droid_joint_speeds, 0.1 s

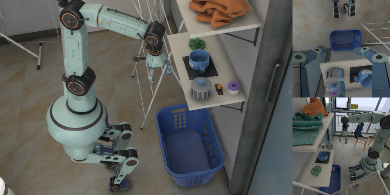R joints 29 -8 103 11 78 -84, 325 -136 149, -1 10 -99, 60 79 8, 76, tips 0 -51 147, 37 22 147, -37 21 147. Torso joints 154. Base. Camera 134 -1226 1245, 8 66 -75, 97 -21 -9

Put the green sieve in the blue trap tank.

[-0.75, 0.27, -0.24, -0.07, -0.24, 1.36, 0.51, 0.000, 0.000, 0.000, 0.015, 0.012, 0.000, -0.015, 0.012, 0.000, 0.000, 0.000, 0.000, 0.00]
